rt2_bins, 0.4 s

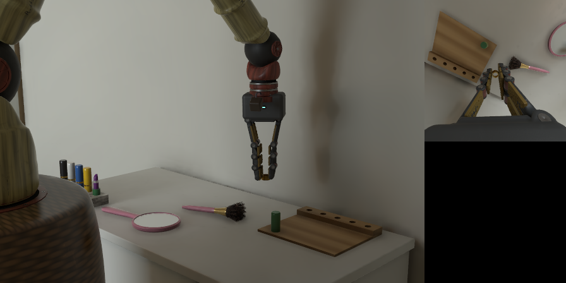R 686 8 128, 1 -2 -100, -53 84 -3, 15. Base. Camera -308 -874 477, 67 71 -21, 73 -69 -1

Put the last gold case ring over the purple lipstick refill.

0 85 211 128 128 129 185 238 128 128 128
